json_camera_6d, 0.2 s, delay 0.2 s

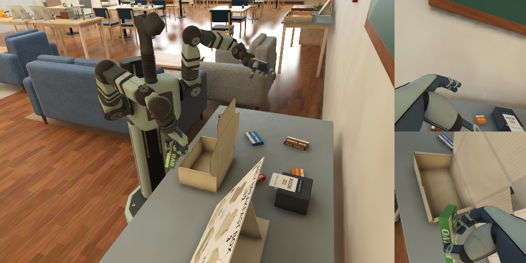R -87 73 986, -34 76 56, 94 24 25, 28, tips 13 20 104, 20 61 106, 6 60 105, -8 36 47. L 289 -243 1204, -5 85 -53, -100 -1 8, 81, tips 13 11 103, 20 -89 104, 5 -89 105, -9 -34 56. Base. Camera 761, -4 -85 -52
{"right": {"position": [-0.087, 0.073, 0.986], "rotation": [-0.056, -0.608, 0.792, 0.939, 0.239, 0.249], "gripper": 0.028, "thumb": [0.013, 0.020, 0.104], "index": [0.020, 0.061, 0.106], "middle": [0.006, 0.060, 0.105], "ring": [-0.008, 0.036, 0.047]}, "left": {"position": [0.289, -0.243, 1.204], "rotation": [-0.064, -0.535, -0.843, -0.997, -0.009, 0.082], "gripper": 0.081, "thumb": [0.013, 0.011, 0.103], "index": [0.020, -0.089, 0.104], "middle": [0.005, -0.089, 0.105], "ring": [-0.009, -0.034, 0.056]}, "base": [0.000, 0.000, 0.000]}

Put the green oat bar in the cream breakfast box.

{"right": {"position": [-0.023, 0.024, 1.066], "rotation": [-0.458, -0.466, 0.757, 0.886, -0.167, 0.433], "gripper": 0.013, "thumb": [0.015, 0.036, 0.100], "index": [0.019, 0.050, 0.104], "middle": [0.005, 0.054, 0.103], "ring": [-0.008, 0.037, 0.047]}, "left": {"position": [0.289, -0.243, 1.204], "rotation": [-0.065, -0.535, -0.842, -0.997, -0.008, 0.082], "gripper": 0.081, "thumb": [0.013, 0.010, 0.103], "index": [0.020, -0.089, 0.104], "middle": [0.005, -0.089, 0.105], "ring": [-0.009, -0.034, 0.056]}, "base": [0.000, 0.000, 0.000]}
